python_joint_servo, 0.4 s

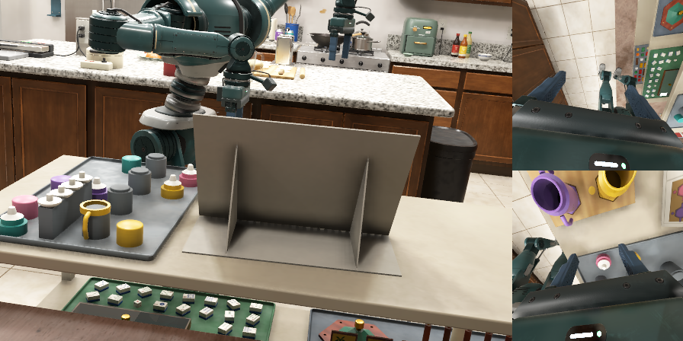R joints 80 82 -83 124 -93 88 24, 350 -347 153, 0 0 -100, 31 -95 0, 74. L joints -22 127 33 117 123 -80 42, 372 282 310, 0 0 -100, 0 -100 0, 110. Torso joints 449. Base. Camera 1040 -1583 494, -43 85 -29, 88 47 8
right.servo_j([1.388, 1.425, -1.457, 2.157, -1.628, 1.531, 0.415])
right.gripper.move(0.074)
left.servo_j([-0.388, 2.220, 0.585, 2.043, 2.151, -1.395, 0.734])
left.gripper.move(0.110)
torso.move(0.449)
base.move(0.000, 0.000, 0.000)

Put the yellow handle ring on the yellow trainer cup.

right.servo_j([1.359, 1.581, -1.439, 2.075, -1.608, 1.506, 0.471])
